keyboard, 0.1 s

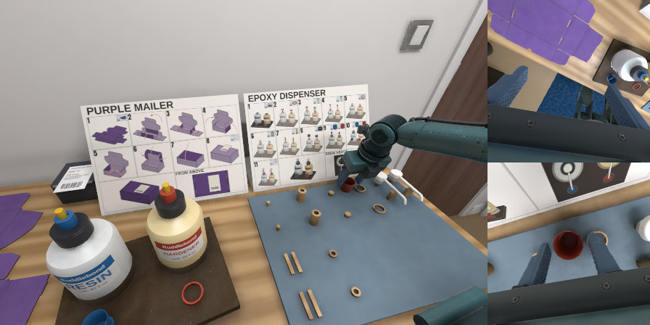R 319 439 501, -4 96 28, 99 -1 16, 53. L -542 65 133, 0 100 0, 88 0 47, 110. Base. Head -19 36. Camera 488, 0 59 80, 100 0 0

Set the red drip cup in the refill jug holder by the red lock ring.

R> x18
